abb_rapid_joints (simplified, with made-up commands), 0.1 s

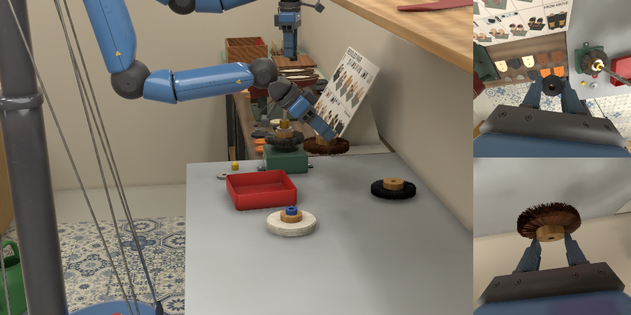R joints 16 6 91 5 -52 -6, 614 -354 183, 70 -13 -71, 19 98 0, 47. L joints -13 49 56 0 -106 160, 679 77 312, 0 0 -100, -54 -84 0, 38. Torso joints 831. Base. Camera -56 -1913 682, 25 91 -32, 96 -28 -4
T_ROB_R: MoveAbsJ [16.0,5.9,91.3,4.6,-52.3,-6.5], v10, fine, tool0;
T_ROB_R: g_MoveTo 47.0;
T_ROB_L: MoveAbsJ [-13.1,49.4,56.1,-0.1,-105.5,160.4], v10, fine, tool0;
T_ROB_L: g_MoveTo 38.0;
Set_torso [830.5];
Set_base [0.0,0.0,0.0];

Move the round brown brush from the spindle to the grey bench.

T_ROB_R: MoveAbsJ [19.0,8.2,82.2,2.7,-45.5,-3.8], v400, fine, tool0;
T_ROB_R: g_MoveTo 37.4;
T_ROB_L: g_MoveTo 28.5;
Set_base [0.0,0.1,0.0];
